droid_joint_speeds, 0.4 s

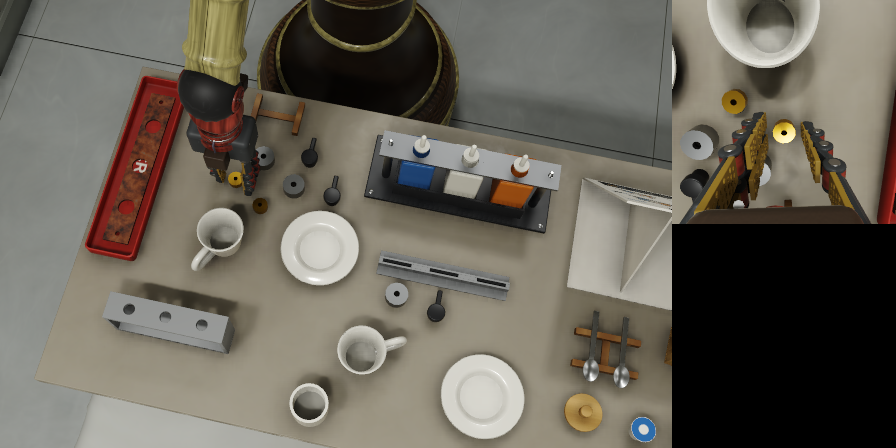R joints -14 35 32 80 0 32 -8, 625 154 27, 0 0 -100, 38 -93 0, 37. Torso joints 255. Camera 965 582 1221, -29 -19 -94, -57 82 0

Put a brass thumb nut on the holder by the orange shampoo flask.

[0.00, 0.00, 0.00, 0.00, 0.00, 0.00, 0.00, 0.88, 0.000]
